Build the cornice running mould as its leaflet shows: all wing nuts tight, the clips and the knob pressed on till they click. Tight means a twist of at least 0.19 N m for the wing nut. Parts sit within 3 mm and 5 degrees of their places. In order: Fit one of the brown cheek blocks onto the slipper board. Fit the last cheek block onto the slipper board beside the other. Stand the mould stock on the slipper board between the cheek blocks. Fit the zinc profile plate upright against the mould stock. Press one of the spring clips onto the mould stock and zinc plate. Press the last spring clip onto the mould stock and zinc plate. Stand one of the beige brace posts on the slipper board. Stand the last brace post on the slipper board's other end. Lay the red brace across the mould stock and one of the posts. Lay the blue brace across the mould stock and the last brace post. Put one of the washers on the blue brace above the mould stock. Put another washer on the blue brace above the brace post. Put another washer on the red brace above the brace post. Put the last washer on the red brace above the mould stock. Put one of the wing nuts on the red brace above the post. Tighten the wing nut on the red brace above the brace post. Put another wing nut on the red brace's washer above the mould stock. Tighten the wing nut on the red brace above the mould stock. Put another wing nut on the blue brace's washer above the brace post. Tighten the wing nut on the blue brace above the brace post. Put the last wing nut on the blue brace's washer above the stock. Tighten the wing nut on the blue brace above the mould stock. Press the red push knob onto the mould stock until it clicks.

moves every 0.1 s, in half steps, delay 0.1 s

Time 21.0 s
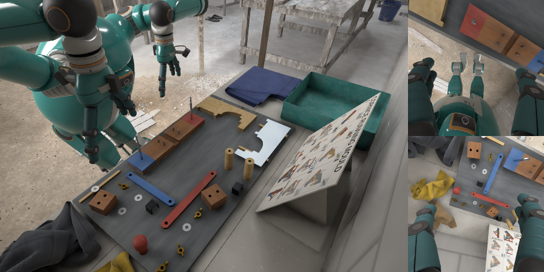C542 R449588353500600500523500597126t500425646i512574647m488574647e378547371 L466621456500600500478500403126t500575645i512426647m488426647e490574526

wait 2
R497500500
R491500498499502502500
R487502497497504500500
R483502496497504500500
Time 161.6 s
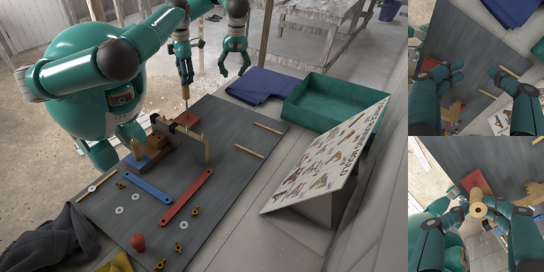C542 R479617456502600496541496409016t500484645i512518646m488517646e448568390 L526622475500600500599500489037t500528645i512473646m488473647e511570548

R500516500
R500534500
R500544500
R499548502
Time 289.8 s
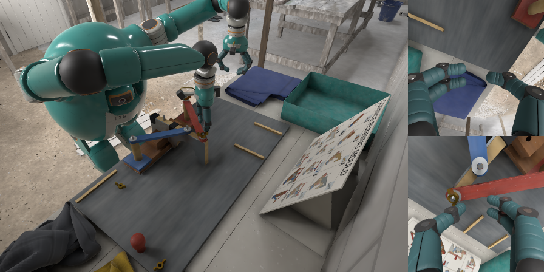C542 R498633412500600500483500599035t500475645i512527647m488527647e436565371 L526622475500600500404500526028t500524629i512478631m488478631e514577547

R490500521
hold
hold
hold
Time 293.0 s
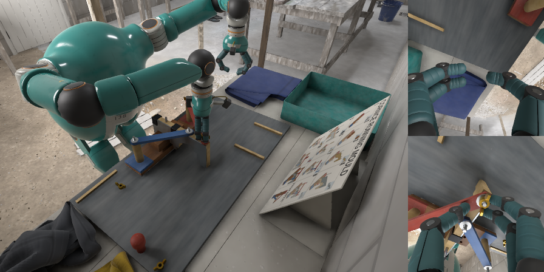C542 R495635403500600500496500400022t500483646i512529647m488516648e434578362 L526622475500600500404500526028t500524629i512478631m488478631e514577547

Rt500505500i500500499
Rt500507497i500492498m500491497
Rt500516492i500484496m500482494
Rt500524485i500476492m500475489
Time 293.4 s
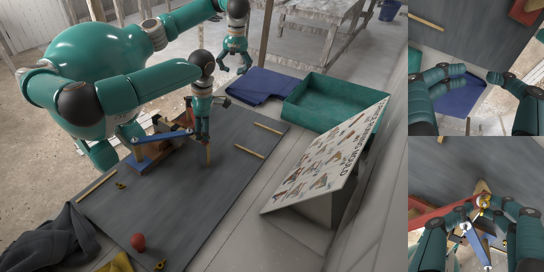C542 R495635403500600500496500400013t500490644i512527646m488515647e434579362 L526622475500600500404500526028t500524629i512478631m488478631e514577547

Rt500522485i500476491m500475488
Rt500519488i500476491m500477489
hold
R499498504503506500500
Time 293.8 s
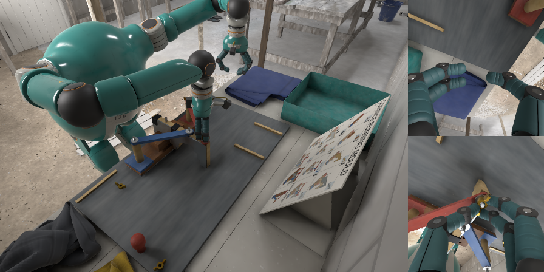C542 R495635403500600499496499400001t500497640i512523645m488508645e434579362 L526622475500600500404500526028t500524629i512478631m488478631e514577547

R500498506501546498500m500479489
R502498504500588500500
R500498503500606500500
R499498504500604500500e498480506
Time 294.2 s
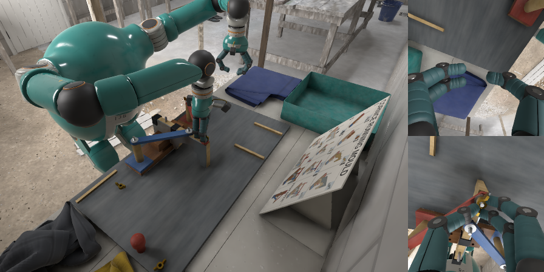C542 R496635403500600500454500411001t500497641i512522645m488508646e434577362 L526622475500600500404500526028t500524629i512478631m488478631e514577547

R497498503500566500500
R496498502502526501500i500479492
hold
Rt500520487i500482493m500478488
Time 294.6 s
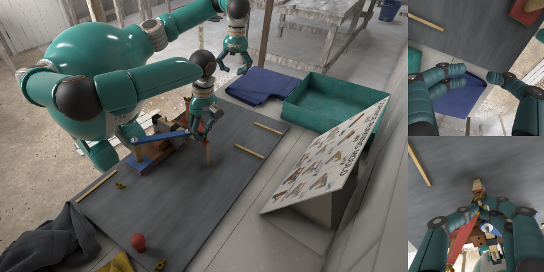C542 R496635403500600500423500436001t500496641i512519645m488509646e434575363 L526622475500600500404500526028t500524629i512478631m488478631e514577547

R496500505500506500500
R496500502500538500500
R497500500500574500500
R497500500500590500500
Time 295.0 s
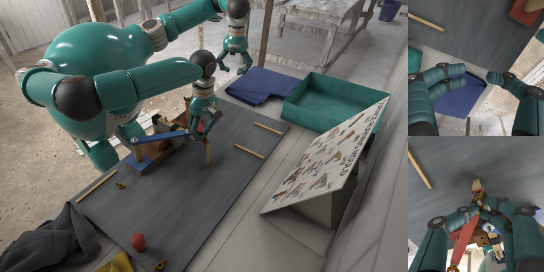C542 R496635403500600500413500451001t500496642i512519645m488509646e433574363 L526622475500600500404500526028t500524629i512478631m488478631e514577547

R496500499500594500500
R495500493500594500500t500521487m500486493
R494500492500592500500i500488496m500487493
R494502492499582502500t500517490i500489497m500487494e493482502
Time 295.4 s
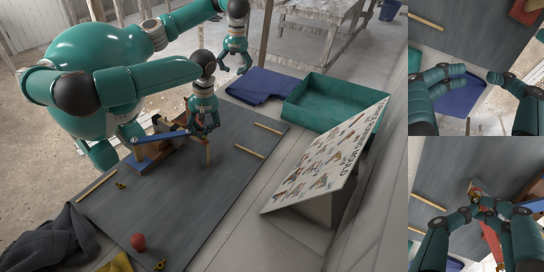C542 R497634403501600500402501518000t500498641i512511642m488501643e433572363 L526622475500600500404500526028t500524629i512478631m488478631e514577547

R492504491499572502500t500515491i500493498m500488494
R491504489500564503500t500514492i500496499m500489495
R488504490500560503500t500512494m500491496
R488504490497554503500t500510495i500498500m500492497
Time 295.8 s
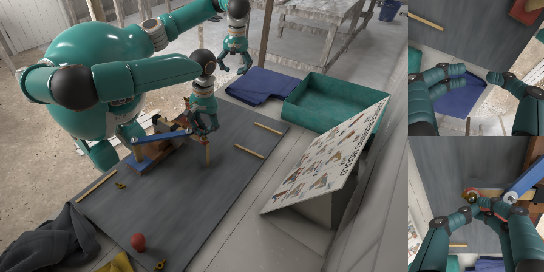C542 R497634403501600501423500564000t500498641i512509642m488501643e432569364 L526622475500600500404500526028t500524629i512478631m488478631e514577547

R488506493497548503500t500509496i500499500m500494497
R488506495500530503500t500507497i500501501m500495498
Rt500505498i500502501m500497499
R488506495499506504500t500502499i500503501m500501499
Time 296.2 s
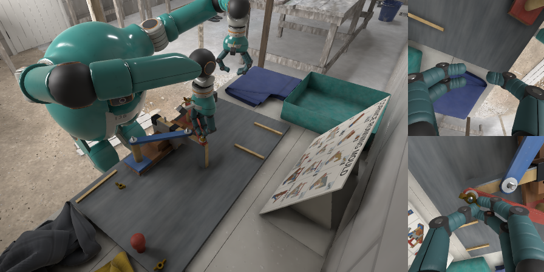C542 R497634403502600501442501582000t500497642i512510643m488502644e432568364 L526622475500600500404500526028t500524629i512478631m488478631e514577547

Rt500501500i500504502m500502500
Rt500499500i500504501m500502500
R487508494499504504500t500502500i500503501m500497500
R488508495499518504500i500501500
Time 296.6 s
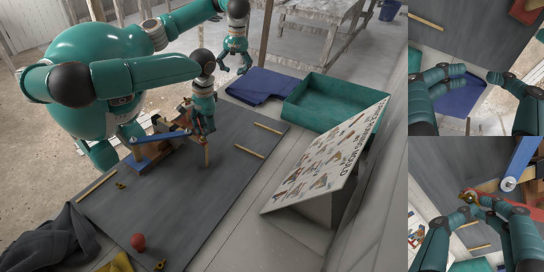C542 R497634403501600500444501583000t500496643i512514645m488504644e432568364 L526622475500600500404500526028t500524629i512478631m488478631e514577547

R490508494499534504500t500502499i500499500m500499500
R487508494500542503500t500493503i500495502m500507502
R487508494500540503500t500492503
R485508493499526504500t500491503
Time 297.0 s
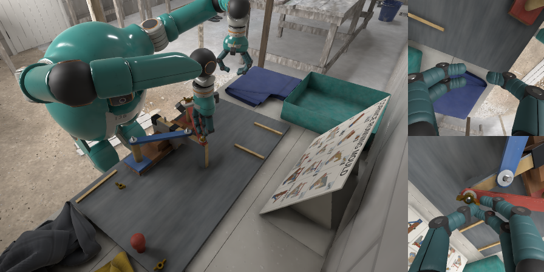C542 R497634403502600501464500593000t500495643i512512646m488505646e432567365 L526622475500600500404500526028t500524629i512478631m488478631e514577547

Rt500491503i500498500
Rt500491503
Rt500491504
Rt500490504
Rt500490504
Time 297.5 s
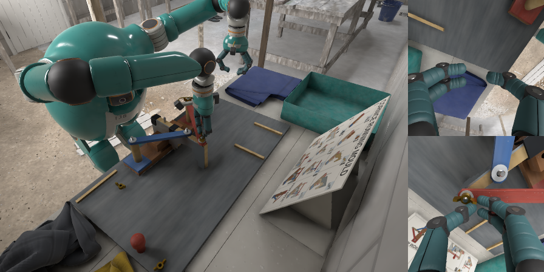C542 R496634404501600501471500596000t500492644i512510647m488509647e432567365 L526622475500600500404500526028t500524629i512478631m488478631e514577547

R498500499500500500500t500489504
hold
Rt500490503
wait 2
R500496494
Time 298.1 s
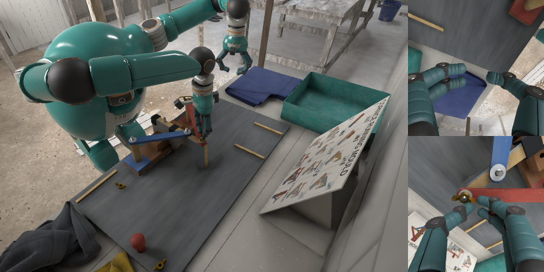C542 R497633404502600501470500595005t500487646i512510647m488509647e432567365 L526622475500600500404500526028t500524629i512478631m488478631e514577547

R502488494t500490502i500504500m500505500
R503480497t500486500i500508500m500509500
R500476500500494500500t500498499i500504500m500504500
R498484496499462502500t500497498i500510500m500510500
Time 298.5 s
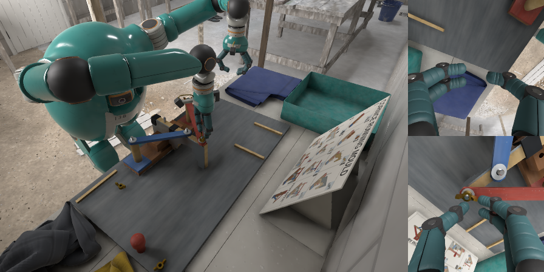C542 R497630403501600501470500595021t500476647i512514647m488514647e432565366 L526622475500600500404500526028t500524629i512478631m488478631e514577547

R496496489497428503500t500498498i500511500m500510500
R496502486499412504500
R496502486500410503500
R496502489500410500500t500499500i500502500
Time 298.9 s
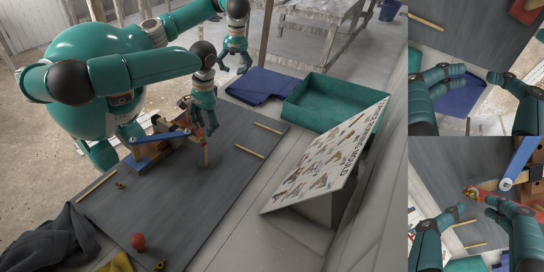C542 R496629401499600500426500567033t500474645i512524647m488524647e432569364 L526622475500600500404500526028t500524629i512478631m488478631e514577547

R496502489500410500500
R496502486500408500500e493508489
R495502488500416500500
R498500493500448500500
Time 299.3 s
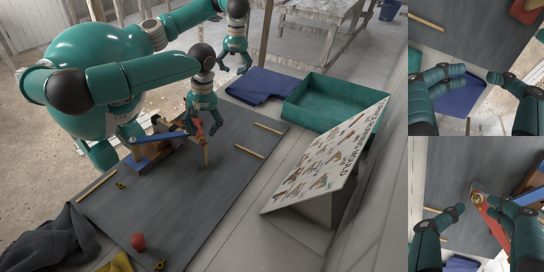C542 R495629398500600499400500505035t500473645i512525647m488525647e430571361 L526622475500600500404500526028t500524629i512478631m488478631e514577547

R498502499500482500500
R500502500
R500500500500500500500
hold
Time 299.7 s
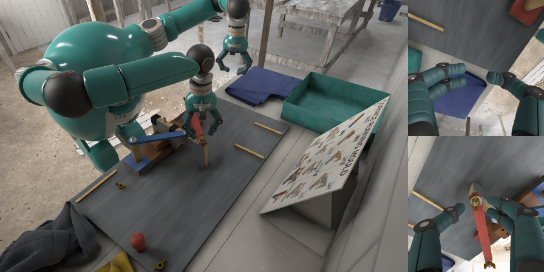C542 R495629398500600499401500490035t500473645i512525647m488525647e430572361 L526622475500600500404500526028t500524629i512478631m488478631e514577547

R500502500
R502512501
R502522501
R500524500
R501520498
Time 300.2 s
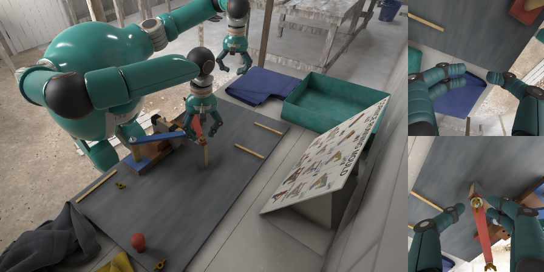C542 R495632398500600499401500490035t500473645i512525647m488525647e431573361 L526622475500600500404500526028t500524629i512478631m488478631e514577547

R501512498
R500508500t500504500i500496500m500495500
Rt500505500i500495500
Rt500505500i500495500m500495500
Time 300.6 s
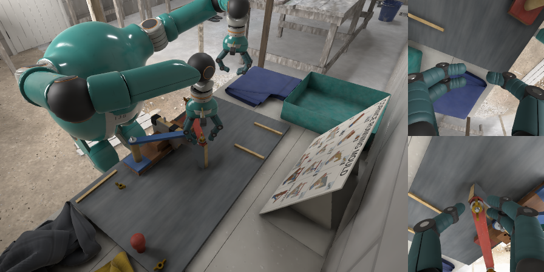C542 R495635398500600499401500490031t500475645i512524647m488523647e431574360 L526622475500600500404500526028t500524629i512478631m488478631e514577547

Rt500505500i500495500m500495500
R500500500500498500500t500505500i500495500m500495500
Rt500505500i500495500m500495500
Rt500505500i500495500m500495500
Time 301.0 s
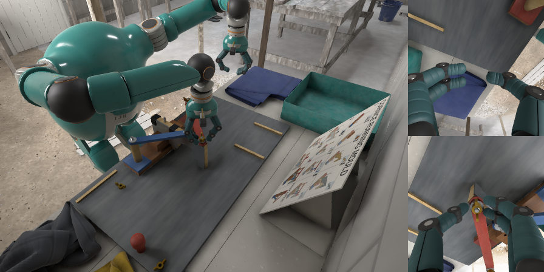C542 R495635398500600499401500489019t500481645i512518647m488518647e431574360 L526622475500600500404500526028t500524629i512478631m488478631e514577547

Rt500505500i500495500m500495500
Rt500505500i500495500m500499500
Rt500503500i500498500m500498499
Rt500507497i500495498m500492497
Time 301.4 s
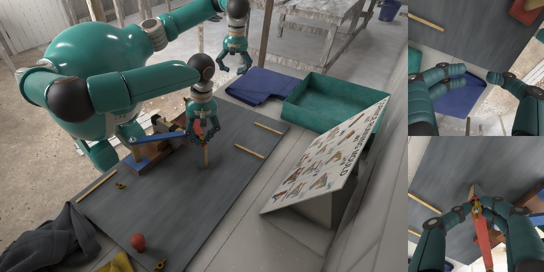C542 R495635398500600499401500489011t500486646i512513647m488516648e431574360 L526622475500600500404500526028t500524629i512478631m488478631e514577547

Rt500515492i500489495m500485494
R500500500500506500500t500522488i500484492m500479491
R500500500500530500500m500478490
R500500500500554500500t500522488i500486493m500476489
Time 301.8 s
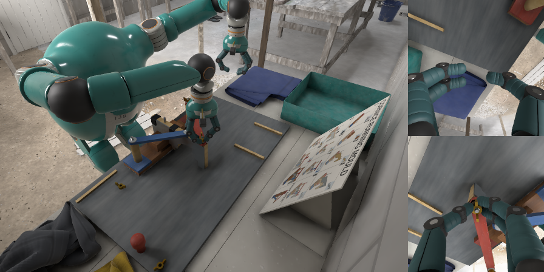C542 R495635397499600499400499498007t500488644i512507644m488517647e431574360 L526622475500600500404500526028t500524629i512478631m488478631e514577547

R500500500501566498500t500523487i500488494m500474488
R500500503500566497500i500491496m500472487
R502500507500542497500t500522487i500495498m500469485
R504500508501518498500t500522488i500497499m500471487
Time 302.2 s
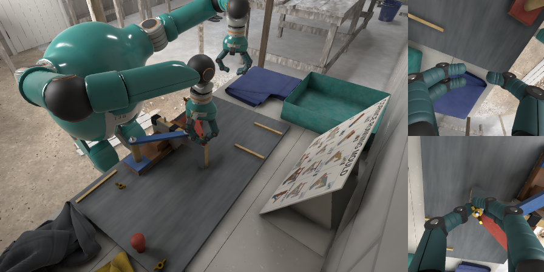C542 R494635396499600499407499537004t500490644i512501642m488521649e431573360 L526622475500600500404500526028t500524629i512478631m488478631e514577547

hold
Rt500521489i500498500
R504500508501500496500
R502500510503468497500
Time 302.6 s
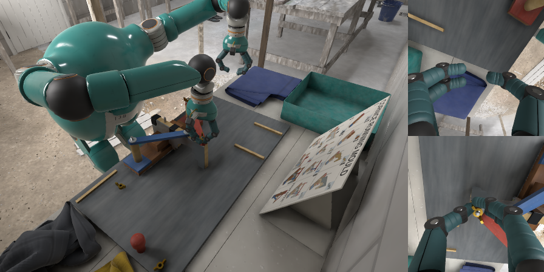C542 R495635396498600499407499536005t500490644i512502643m488521649e431573361 L526622475500600500404500526028t500524629i512478631m488478631e514577547

R504500511503438497500t500515492i500499500m500476491
R502500510503444497500t500505498i500499499m500494498
R501500511503466497500t500498500i500499499m500505501
R501498511501484498500t500497500i500499499m500508501
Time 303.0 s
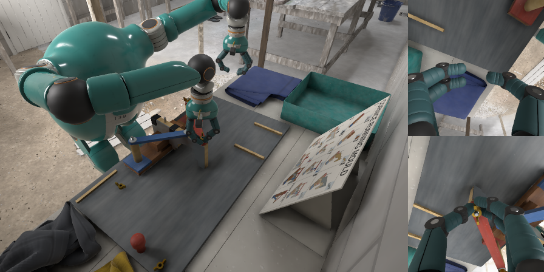C542 R495635396500600499400500501004t500490644i512506644m488516647e431575360 L526622475500600500404500526028t500524629i512478631m488478631e514577547

R501494511502492501500t500496500i500500499m500510501
Rt500497500i500501499m500508501e500490506
Rt500490500i500514500m500507499
Rt500488501i500517502m500501499
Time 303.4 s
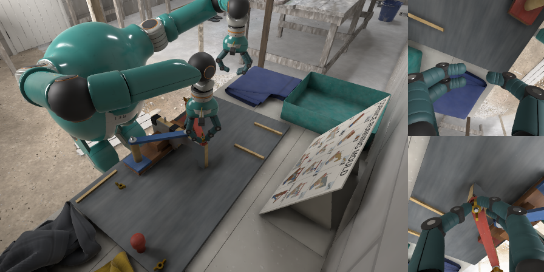C542 R495634398499600499400499497017t500483644i512510644m488526649e431574361 L526622475500600500404500526028t500524629i512478631m488478631e514577547

Ri500517502m500499498
Rt500496501i500508502m500497499
R500500500500498500500t500497500i500505501m500501499
R502500501500496500500
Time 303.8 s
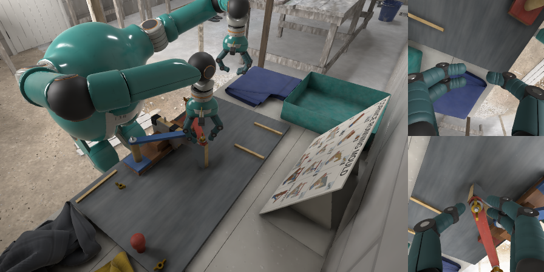C542 R495634398500600500400500496034t500474645i512525646m488525647e431574361 L526622475500600500404500526028t500524629i512478631m488478631e514577547

Rt500498500
R502500501500498500500m500501500
hold
hold
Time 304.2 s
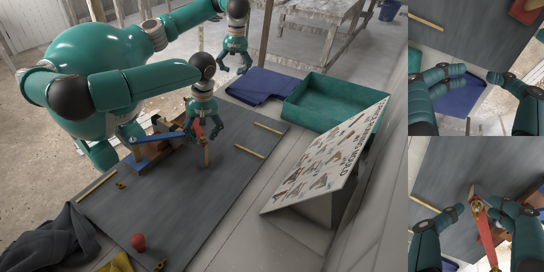C542 R496634398500600500400500495037t500472645i512527647m488527647e431574361 L526622475500600500404500526028t500524629i512478631m488478631e514577547

R500500503501498498500
R500500506t500504500i500496500m500496500
Rt500505500i500495500m500495500
Rm500495500
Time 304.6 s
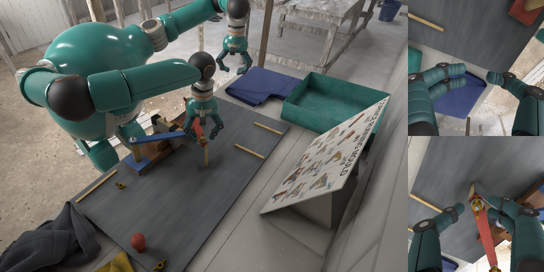C542 R496634399500600500400500494032t500475645i512524647m488525647e431574361 L526622475500600500404500526028t500524629i512478631m488478631e514577547

Rt500505500i500495500m500495500
Rt500505500i500495500m500495500
Rt500505500i500495500m500495500
Rt500505500i500495500m500495500
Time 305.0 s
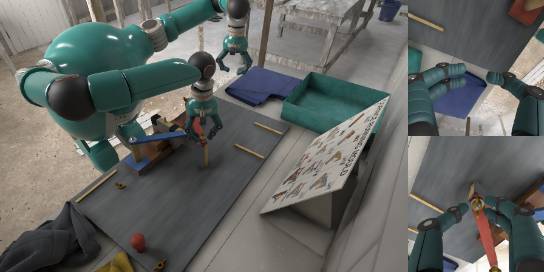C542 R496634399500600500400500494021t500481645i512519647m488519647e431574361 L526622475500600500404500526028t500524629i512478631m488478631e514577547

Rt500505500i500495500m500495500
Rt500505500i500495500m500495500
Rt500505500i500495500m500495500
Rt500504500i500495500m500495500
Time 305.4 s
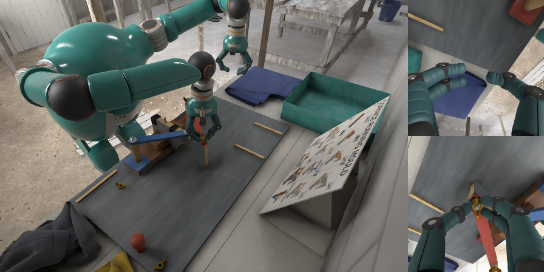C542 R496634399500600500400500494011t500486645i512513647m488514647e431574361 L526622475500600500404500526028t500524629i512478631m488478631e514577547

Rt500505498i500496499m500496499
Rt500515492i500489495m500488494
Rt500524486i500483491m500482490
R500500500500504500500t500520489i500485493m500484492
R498500499500528500500t500520490i500484493m500485494
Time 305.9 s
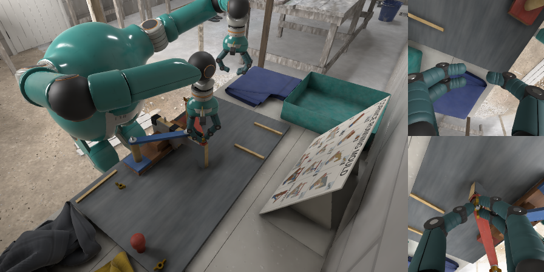C542 R496634399500600500400500495000t500495641i512509645m488509645e431574361 L526622475500600500404500526028t500524629i512478631m488478631e514577547

R498502499500556500500t500515492i500485493m500484493
R500502497500568500500t500517491i500485492
R500504497500564500500t500516491i500487493
R500504497499542502500t500515492i500490495
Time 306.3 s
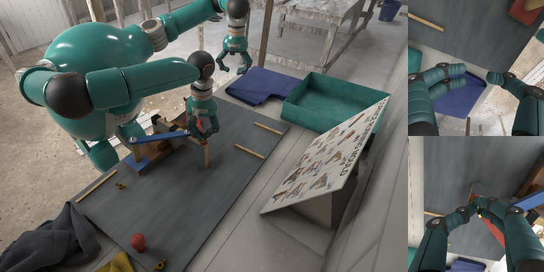C542 R495634398501600500408501538000t500494642i512504643m488513647e431572361 L526622475500600500404500526028t500524629i512478631m488478631e514577547

Rt500514493i500493497
R500506500i500494497m500481492
Rt500513493m500482492
Rt500513494i500495498
Rt500512494m500483493
R502506501500486500500t500511495i500496498
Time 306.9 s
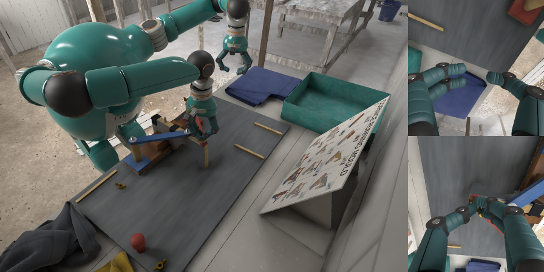C542 R495633398501600500410501544000t500494642i512504644m488513647e431572361 L526622475500600500404500526028t500524629i512478631m488478631e514577547

R502506501502446501500i500496498
R502506504502426501500t500506497i500497499m500490496
R502506504500446503500t500501500i500498500m500500499
R500508506500468503500t500499500i500498499m500504501
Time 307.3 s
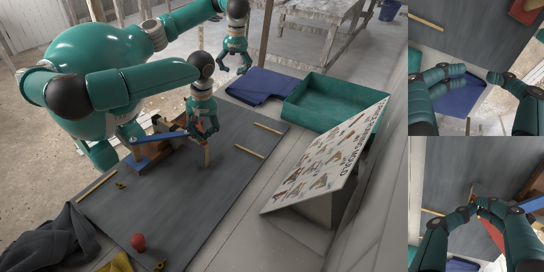C542 R496633398501600500400501509000t500493643i512508645m488510646e431574361 L526622475500600500404500526028t500524629i512478631m488478631e514577547

R499508504500478500500t500498500i500499499m500506501
R500508503500482500500t500496500i500500498m500507501
Rt500496500i500501498
R500506503502496501500t500495501i500501499
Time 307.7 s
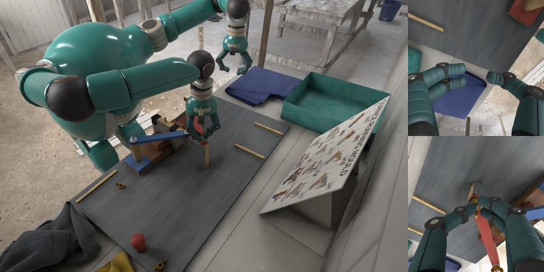C542 R496633398501600500400501495004t500492642i512510645m488516647e431574361 L526622475500600500404500526028t500524629i512478631m488478631e514577547

R500506503
Rt500495502
Rt500495502
Rt500495502
R502504501t500495502
R502500501500504500500t500494502
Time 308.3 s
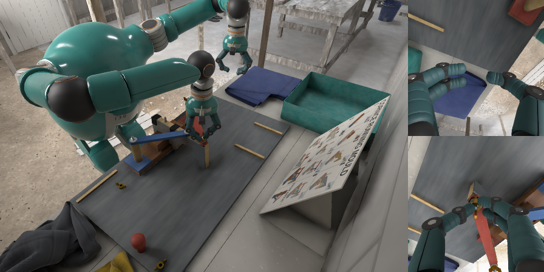C542 R495634399501600500400501495007t500489642i512510644m488518647e431574361 L526622475500600500404500526028t500524629i512478631m488478631e514577547

R502496501500510500500t500489503i500507501m500504500
R500496500500508500500t500487503i500510502m500505500
R500498500t500492502i500510502
Rt500497501i500507502
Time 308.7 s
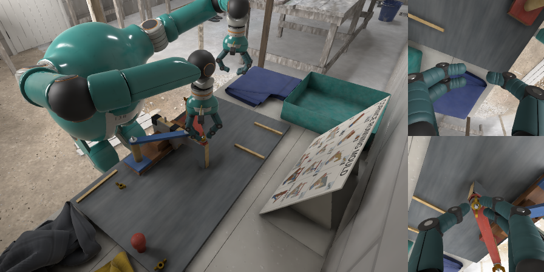C542 R496633399501600500400501499024t500477645i512517645m488521647e431574361 L526622475500600500404500526028t500524629i512478631m488478631e514577547

Ri500504501
R500504500
R500508500t500504500i500496500m500495500
R500508500t500505499i500497499m500496499
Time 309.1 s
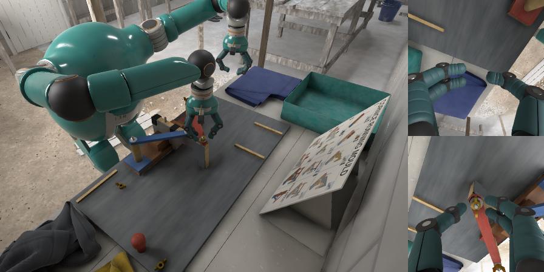C542 R496634399501600500400501499029t500476646i512522647m488523647e431574361 L526622475500600500404500526028t500524629i512478631m488478631e514577547

Rt500514495i500489497m500489497
Rt500503499i500498499m500497499
Rt500511496i500492497m500491497
Rt500510497i500493498m500492498
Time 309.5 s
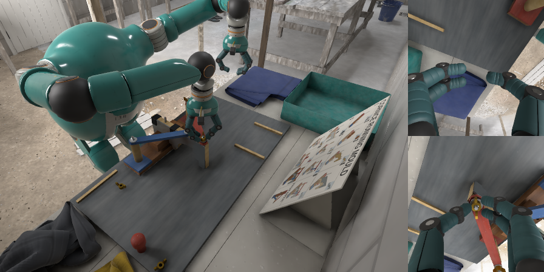C542 R496634399501600500400501499013t500485643i512515645m488515645e431575361 L526622475500600500404500526028t500524629i512478631m488478631e514577547

Rt500507498i500495499m500495499
R498502499t500493503i500506503m500506503
R498506499t500491504i500508503m500508503
Rt500490504m500509503
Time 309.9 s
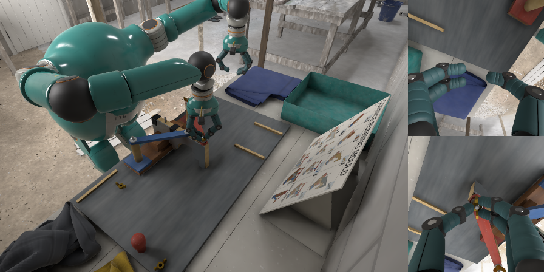C542 R496634399501600500400501499011t500485644i512513645m488513645e431575361 L526622475500600500404500526028t500524629i512478631m488478631e514577547

Rt500495502i500503501m500504501
Rt500500499m500501500
Rt500502499m500499500
hold
R502500501500502500500t500501500i500499500
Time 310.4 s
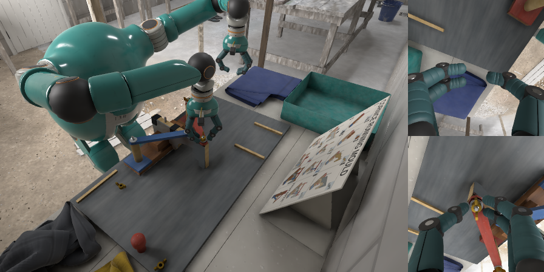C542 R496635399501600500400501499021t500480646i512518647m488518647e431575361 L526622475500600500404500526028t500524629i512478631m488478631e514577547

R503500503t500505500i500495500m500495500
R503500503500502500500t500506500m500494500
R502500501t500506500i500495500m500498499
Rt500505500i500495500
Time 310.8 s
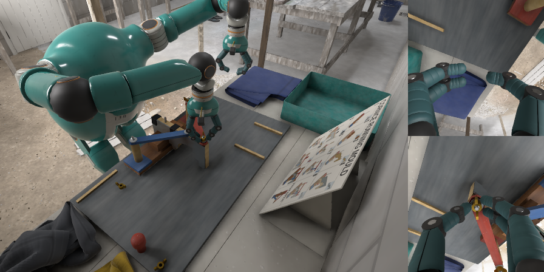C542 R496635399500600500400500501014t500485646i512514647m488518648e432575361 L526622475500600500404500526028t500524629i512478631m488478631e514577547

Rt500506497i500496498m500492497
Rt500506497i500496498m500493498
R499500502500504500500t500507496i500494497m500491498
R500500500500528500500t500508497i500493498e496488502
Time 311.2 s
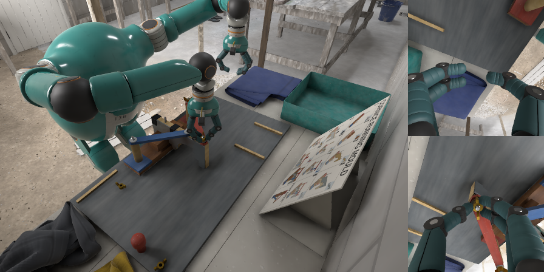C542 R496635399500600500400500502009t500487645i512512646m488514646e432575361 L526622475500600500404500526028t500524629i512478631m488478631e514577547

R498500499500556500500t500509497m500493498
R498498499500568500500t500510496m500491497
R500498500500564500500i500494498m500490496
R500498503500540500500t500511496m500488496
